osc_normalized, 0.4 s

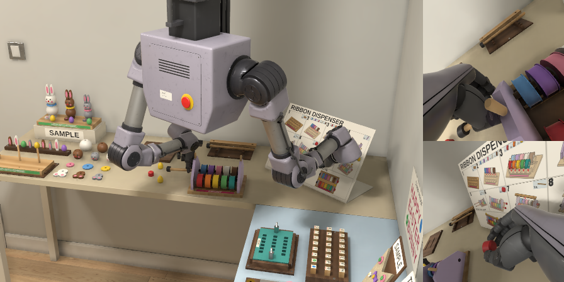R 514 -78 955, -39 83 -40, 91 28 -31, 16, tips 15 32 124, 22 63 125, 5 62 124, -12 43 56, -28 40 51. L 317 339 849, -3 -5 -100, -84 -54 5, 21, tips 15 -29 124, 22 -65 126, 5 -65 125, -11 -40 65, -27 -38 59. Base. Camera -1122 -1062 1849, 68 61 -40, 66 -75 0

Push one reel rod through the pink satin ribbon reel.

[0.000, 0.000, 0.000, 0.000, 0.000, 0.000, 0.98, 0.000, 0.000, 0.000, 0.000, 0.000, 0.000, 0.000, 0.000, 0.000, 0.000, 0.000, 0.000, 0.000, 0.000, 0.000, -0.068, 0.076, 0.143, -0.005, -0.005, 0.000, 0.58, 0.000, -0.006, 0.002, 0.000, 0.000, 0.000, 0.000, 0.000, 0.000, 0.000, 0.000, 0.000, 0.000, 0.000, 0.000, 0.000, 0.000, 0.000]
